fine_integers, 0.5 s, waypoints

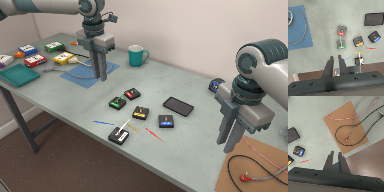R 527 -328 123, 0 0 -100, -61 -79 0, 20. L 569 154 150, -1 0 -100, 0 -100 0, 20. Camera 110 -318 563, 67 41 -62, 53 -85 1
52677,-32791,12266,-29711,10122,-17,1965,56940,15434,14976,31397,-34,-96,1966

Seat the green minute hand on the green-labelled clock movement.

done
